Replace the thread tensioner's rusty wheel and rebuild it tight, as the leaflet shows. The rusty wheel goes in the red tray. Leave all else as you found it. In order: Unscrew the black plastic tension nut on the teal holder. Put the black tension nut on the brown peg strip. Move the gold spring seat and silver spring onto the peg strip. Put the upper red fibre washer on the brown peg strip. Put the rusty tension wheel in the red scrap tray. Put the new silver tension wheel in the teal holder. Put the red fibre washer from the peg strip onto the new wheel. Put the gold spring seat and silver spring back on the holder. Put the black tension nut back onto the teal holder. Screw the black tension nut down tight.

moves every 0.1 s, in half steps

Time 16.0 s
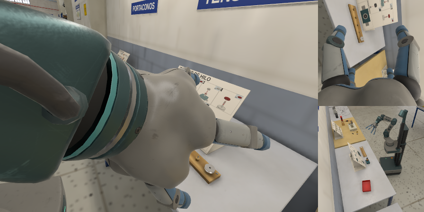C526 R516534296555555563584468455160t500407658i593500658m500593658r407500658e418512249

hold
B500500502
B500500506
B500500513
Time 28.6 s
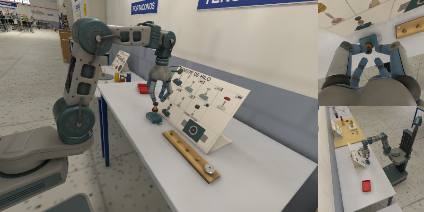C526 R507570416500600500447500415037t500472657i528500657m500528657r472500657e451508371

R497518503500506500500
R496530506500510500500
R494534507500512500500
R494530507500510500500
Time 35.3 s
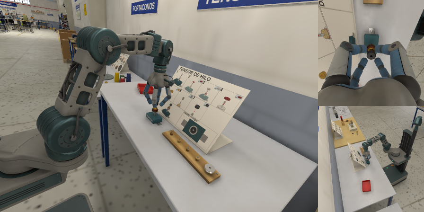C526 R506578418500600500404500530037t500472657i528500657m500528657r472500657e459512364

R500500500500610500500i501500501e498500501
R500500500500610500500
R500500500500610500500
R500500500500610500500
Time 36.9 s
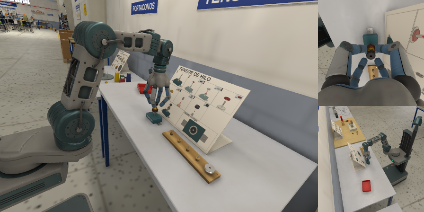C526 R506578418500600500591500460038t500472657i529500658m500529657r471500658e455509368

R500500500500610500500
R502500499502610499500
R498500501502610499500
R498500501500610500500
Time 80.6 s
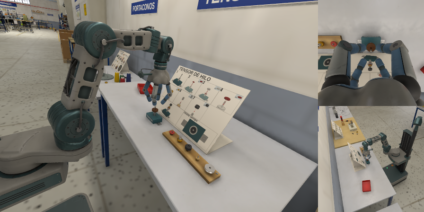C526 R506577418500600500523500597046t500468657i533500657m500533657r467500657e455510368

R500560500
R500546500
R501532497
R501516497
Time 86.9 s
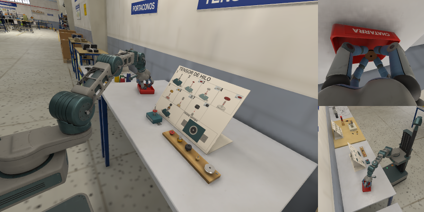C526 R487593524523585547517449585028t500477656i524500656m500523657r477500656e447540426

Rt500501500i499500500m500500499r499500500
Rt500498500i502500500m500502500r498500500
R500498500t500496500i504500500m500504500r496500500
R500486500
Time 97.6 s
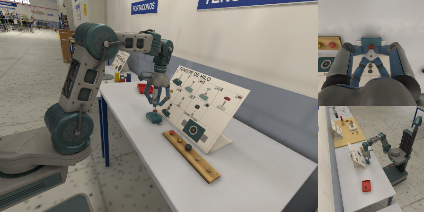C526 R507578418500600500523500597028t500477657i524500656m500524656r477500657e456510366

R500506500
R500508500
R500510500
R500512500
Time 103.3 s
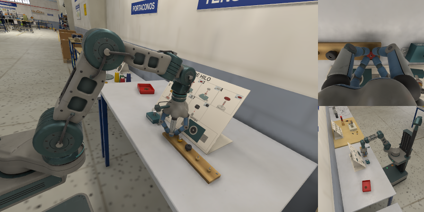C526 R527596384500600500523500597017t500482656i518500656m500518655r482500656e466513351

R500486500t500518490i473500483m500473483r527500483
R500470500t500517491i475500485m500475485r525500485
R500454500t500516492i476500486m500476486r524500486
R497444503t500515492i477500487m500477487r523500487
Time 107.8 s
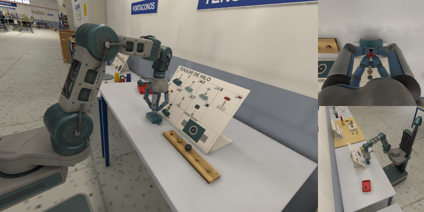C526 R506585418500600500523500597020t500481656i519500656m500520656r480500656e457511366

R500498500t500497500i503500500m500503500r497500500
R500486500t500495500i505500500m500505500r495500500
R500470500t500482500i519500500m500518500r482500500
R500454500t500479501i521500501m500521501r480500501
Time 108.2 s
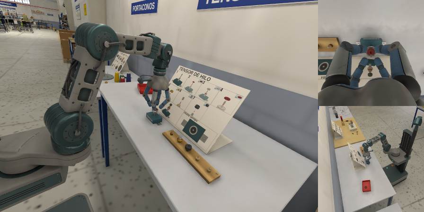C526 R506580418500600500523500597044t500468657i531500657m500531657r469500657e456510366

R499444498m500516501
R505438491
R514442478r497500500
R532474450r498500500
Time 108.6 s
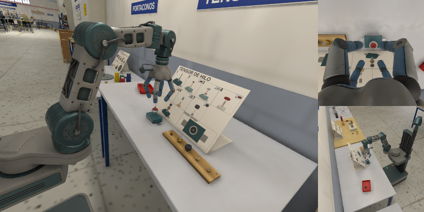C526 R508569416500600500523500597066t500457657i542500657m500542657r458500657e456510365

R549506423m500501500
R557524407
R557526407
R555526412
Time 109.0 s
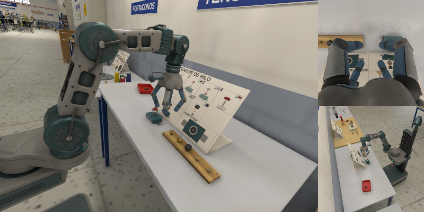C526 R520573395500600500523500597067t500457657i543500657m500543657r457500657e459510357

R556528411
R556528409
R555532412
R543548430
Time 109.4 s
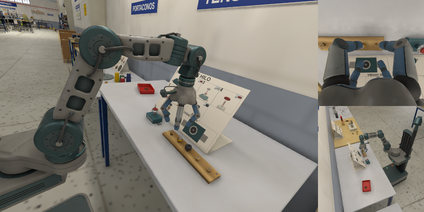C526 R530578379500600500523500597067t500457657i543500657m500543657r457500657e465512350

R531564451e522514475
R517556475
R505540491
R498520501
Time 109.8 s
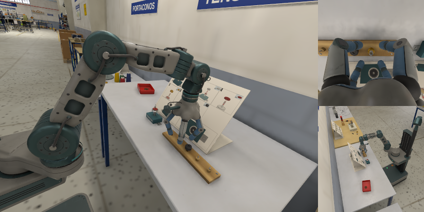C526 R535590372500600500523500597067t500457657i543500657m500543657r457500657e468514346

R498506501
hold
hold
hold
R500510500t500511500i488500500m500488500r511500500
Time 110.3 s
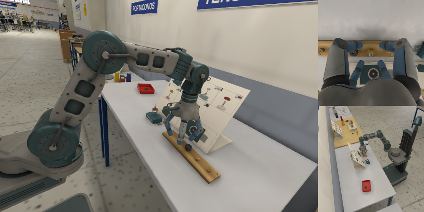C526 R535591372500600500523500597067t500457657i543500657m500543657r457500657e468514346

R502522499
R502524499t500512500i488500500m500488500r512500500
R500518500t500512500i488500500m500488500r512500500
R500510500t500511500i488500500m500488500r512500500
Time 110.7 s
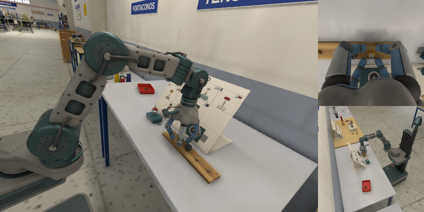C526 R535595372500600500523500597038t500472657i529500657m500529658r470500657e469514346

R501504502t500503500i498500500m500498500r503500500
Rt500508497i488500495m500487495r512500495
Rt500504500i496500500m500496500r505500500
Rt500508497i487500495m500487495r512500495
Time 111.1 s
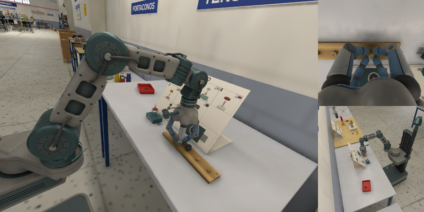C526 R535595372500600500523500597020t500480656i519500656m500519656r481500656e469515347

Rt500514492i476500486m500477486r522500487
Rt500517489i472500482m500472482r527500483
R500498500t500514492i476500485m500476485r522500486
R500484500
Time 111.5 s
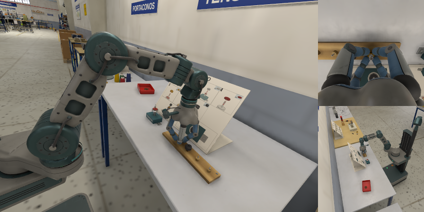C526 R535595372500600500523500597016t500482655i518500656m500517656r483500655e469515347

R500470500t500515492i475500484m500475484r524500485
R500454500i474500483
R497442503
R485438524t500510495i481500489m500481489r517500490
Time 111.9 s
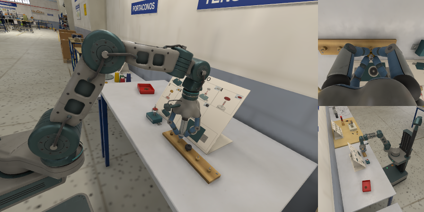C526 R535586372500600500523500597016t500482655i518500656m500517656r483500655e467513347

R471440548t500511494i479500488m500480488r519500489
R457452570t500513493i476500485m500477485r522500487
R448466585t500515492i475500484m500475484r524500485
R443474592i473500483m500474483r525500484
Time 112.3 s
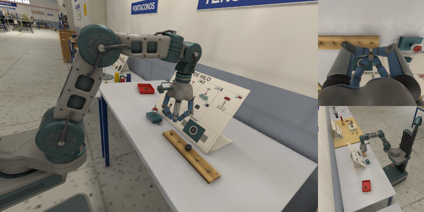C526 R526576386500600500523500597016t500482655i518500655m500517655r483500655e462511352

R443472592t500516491
R443472592
R444474591i473500482
R444480591
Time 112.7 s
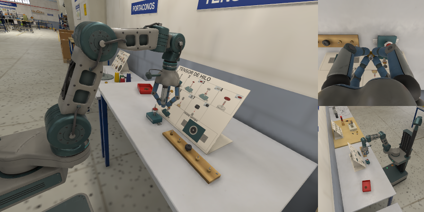C526 R516571403500600500523500597016t500482655i517500655m500517655r483500655e457510361

R447490583e492504536
R464516556
R485540524
R498544505m500473483r526500484
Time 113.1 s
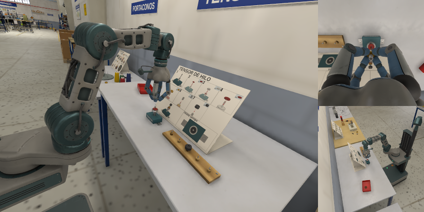C526 R506573418500600500523500597016t500482655i517500655m500517655r483500655e456510366

R500534500
R500518500
hold
hold
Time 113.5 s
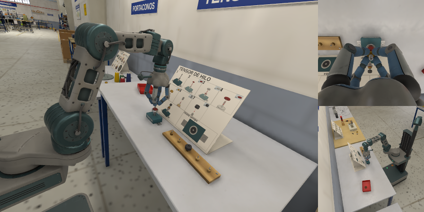C526 R506578418500600500523500597016t500482655i517500655m500517655r483500655e456510366

hold
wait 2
R502502499
R502504499
R502506499
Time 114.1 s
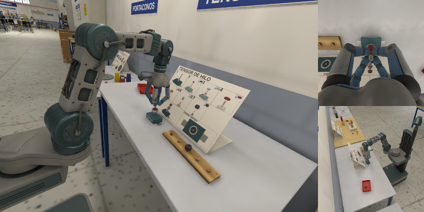C526 R507578418500600500523500597016t500482655i517500655m500517655r483500655e456510366

R500506500
R500506500
R499508498
R500514500
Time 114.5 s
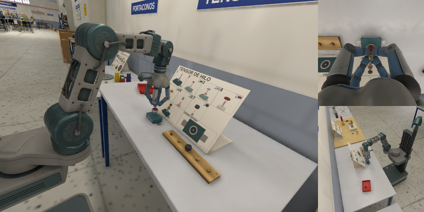C526 R507579418500600500523500597016t500482655i517500655m500517655r483500655e456510366

R500500500t500515492i472500482m501473482r526500483
hold
hold
hold
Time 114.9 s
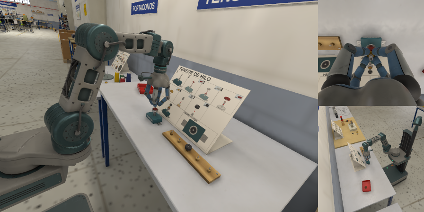C526 R507579418500600500523500597016t500482655i517500655m500517655r483500655e456511366

hold
hold
R500496500
R500492500
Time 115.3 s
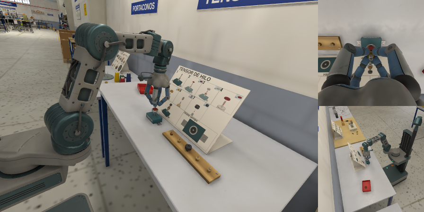C526 R507578418500600500523500597016t500482655i517500655m500517655r483500655e456510366

hold
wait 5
R498500501
R498502501
R498506501
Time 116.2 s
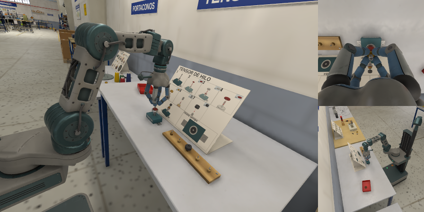C526 R506578418500600500523500597016t500482655i517500655m500517655r483500655e456510366

R500508500
R500506500
R500506500
R500510500
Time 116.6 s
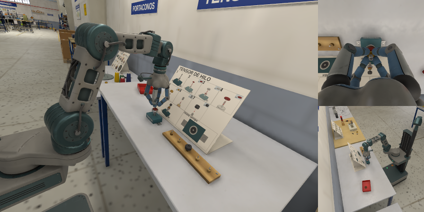C526 R506579418500600500523500597016t500482655i517500655m500517655r483500655e456510366

R500512500
R500512500
R500510500
R500510500
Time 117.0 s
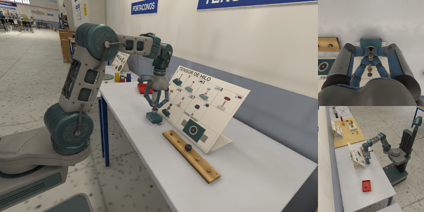C526 R506582418500600500523500597016t500482655i517500655m500517655r483500655e457511366

R500512500
R500512500
R500510500
Rt500514493i472499481m501472481
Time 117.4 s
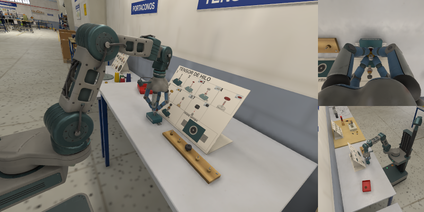C526 R506584418500600500523500597016t500482655i517500655m500517655r483500655e457511366

hold
hold
hold
Rt500508497i485500492m500485492r514500493
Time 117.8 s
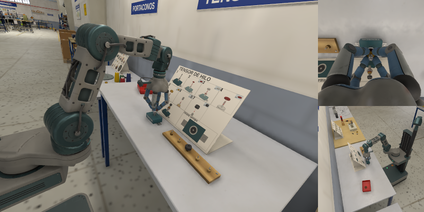C526 R506584418500600500523500597016t500482655i517500655m500517655r483500655e457511366

Rt500501500i500500501m500501500r501500500
Rt500498500i502500500m500502500r498500500
R500498500t500496500i504500500m500504500r496500500
R500486500t500488500i511500499m500512500r489500500
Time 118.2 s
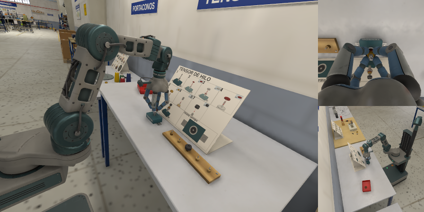C526 R506584418500600500523500597022t500479656i520500656m500520656r480500656e457511366

R500470500t500476501i525500500m500525501r475500501
R499454498t500480501i522500501r478500501
R501444497t500488501i514500501m500514501r486500501
R506438489
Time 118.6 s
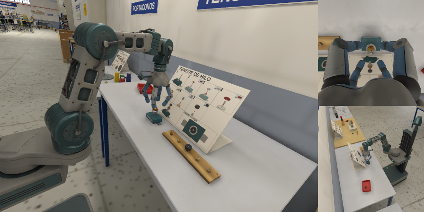C526 R506575418500600500523500597067t500457657i543500657m500543657r457500657e456510366

R516444473i502500501r498500501
R534474445t500499500
R550504421m500501500
R557520408
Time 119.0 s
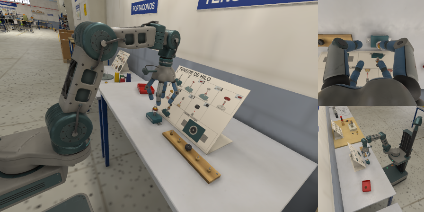C526 R513569407500600500523500597070t500455657i545500658m500544657r455500658e457510361

R557522407
R556522409
R555520407
R557520408
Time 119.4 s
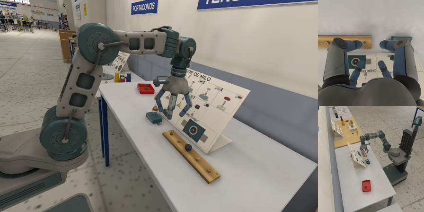C526 R525574387500600500523500597071t500455657i545500658m500545657r455500658e462511353

R557522408
R557522408
R554526410e534518463
R545542425
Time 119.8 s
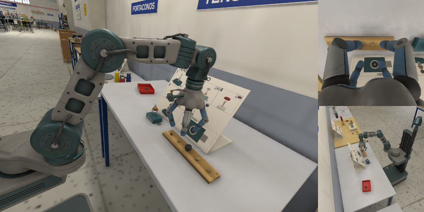C526 R537579368500600500523500597071t500455657i545500658m500545657r455500658e469514345

R534558445
R518554472
R505538491
R499520498
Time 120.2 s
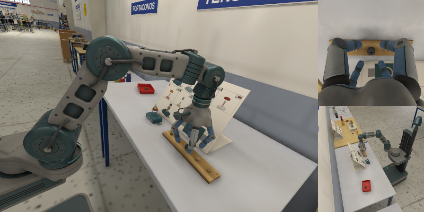C526 R542589360500600500523500597071t500455657i545500658m500545657r455500658e472516342

hold
hold
hold
R499510503t500512500i488500500m500489500r512500500
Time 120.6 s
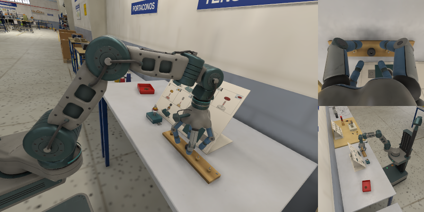C526 R542590360500600500523500597070t500455657i544500658m500544657r456500658e472516342

R499520503r513500500
R501522502t500512500i487500500m500488500r513500500
R500518500t500512500i487500500m500488500r513500500
R500510500t500512500i487500500m500488500r513500500
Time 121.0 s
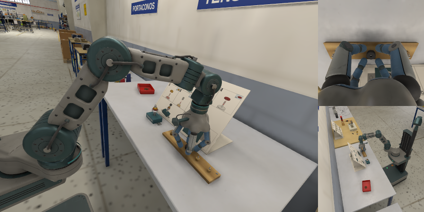C526 R541595360500600500523500597038t500473658i528500658m500529657r472500658e473517342

Rt500505500i494500500m500489500r506500500
Rt500505500i495500499m500495500r505500499
Rt500502499i497500498m500499499r504500498
Rt500507497i489500495m500493496r511500495
Rt500502499i496500499m500496499r504500499
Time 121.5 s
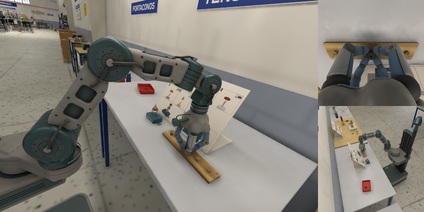C526 R542595360500600500523500597024t500479657i521500657m500522656r479500657e473517342

Rt500505498i491500496m500490496r509500496
R500498500t500510496i483500492m500483493r517500492
R500486500t500513494i480500490m500481490r520500489
R500470500t500511495i482500491m500482492r518500491
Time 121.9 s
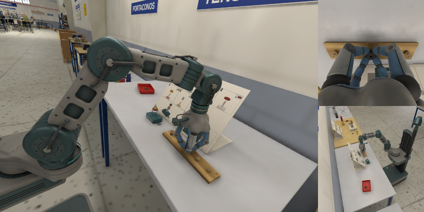C526 R542594360500600500523500597021t500480656i520500656m500520656r480500657e473517342

R498454501t500510495i484500492m500484492r517500491
R497444503500496500500t500509496i485500493m500485493r516500493
R488442521500478500500t500508496i486500493m500486493r515500493
R475450542500456500500r514500493
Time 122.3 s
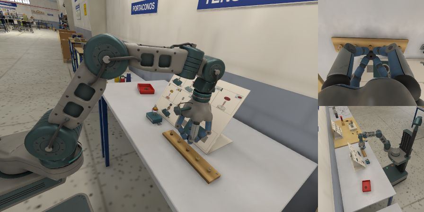C526 R541583362500600500517500599021t500480656i520500657m500520657r480500657e471515343

R466464555500442500500t500508497i487500494m500487494
R465478558498438501500r513500493
R465484558499436503500t500507497
R464486562501434502500i488500494m500488494r513500494
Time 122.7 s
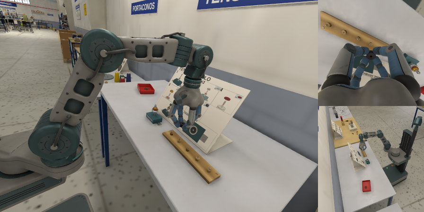C526 R534577372500600500478500598021t500480657i520500657m500520657r480500657e466513347

R464486560500434500500i488500495r512500495
R463486558500436500500t500506497i489499495m500489495
R462484561500436500500r511499495
R464484560500436500500i489499495r511499495
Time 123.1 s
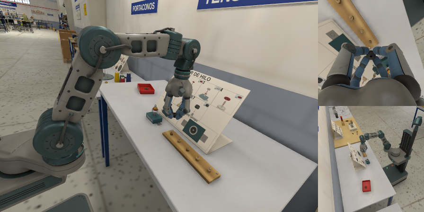C526 R525574387500600500431500572021t500480657i520500657m500520657r480500657e463512351

R464484560500436500500
R463486558501436502500
R463484558501436502500r512499494e502504514
R464484560500436500500e501508517
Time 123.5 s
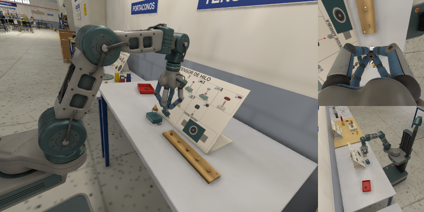C526 R517570400500600500405500532021t500480656i520500657m500520657r480500657e461512355

R465488558500436500500e494504527
R463492558500436500500t500507497i488499494m500488494r512499494e487492534
R464494560500436500500e488492536
R467502554500440500500
